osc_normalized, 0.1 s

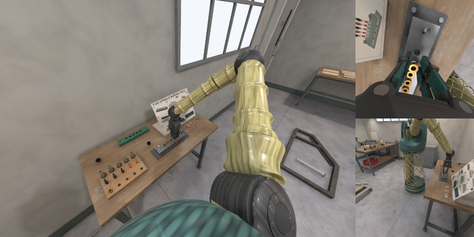R 613 -466 891, -1 0 -100, -100 -2 1, 22. Base. Camera 114 -57 1608, 57 -51 -64, -66 -75 0

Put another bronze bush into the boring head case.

[0.000, -0.003, -0.031, 0.000, 0.000, 0.000, 1.00, 0.000, 0.000, 0.000]
